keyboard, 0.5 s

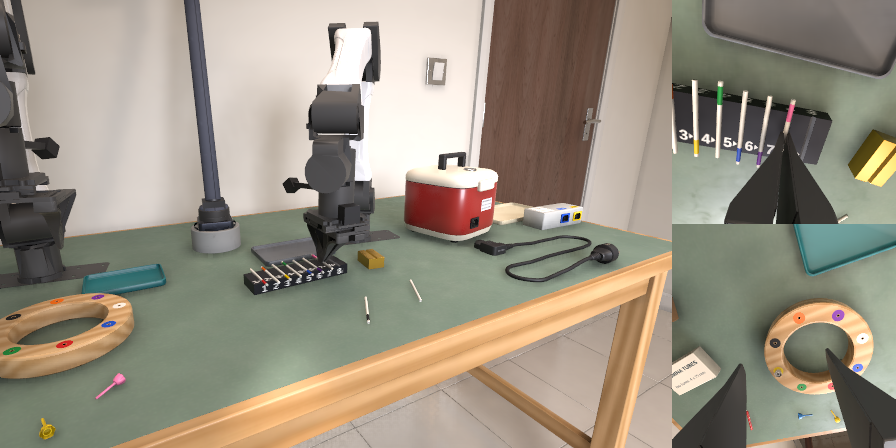R -399 159 479, -3 100 -3, 93 4 38, 75. L -25 245 659, -3 100 2, 86 1 52, 3. Camera 276, 0 27 96, 100 0 0

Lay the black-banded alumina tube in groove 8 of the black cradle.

L> z15
